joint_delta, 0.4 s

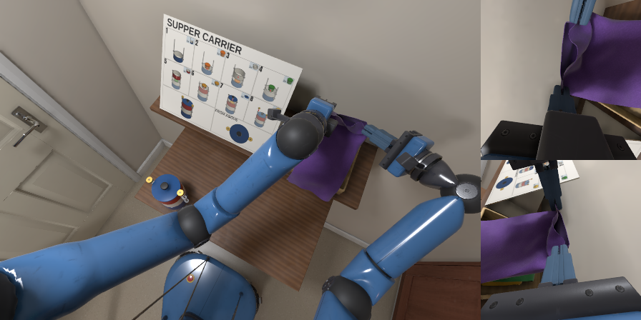R joints 18 41 84 66 -90 66, 715 -206 533, 50 80 -34, 56 0 83, 2. L joints -31 42 93 -18 -81 -69, 712 -84 539, 83 -14 -55, -55 0 -83, 2. Torso joints 841. Base. Camera 293 -52 1037, 36 17 -92, 47 -88 2

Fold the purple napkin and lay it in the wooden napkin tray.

R494530437495516476501 L511525446506522500501 B500500500
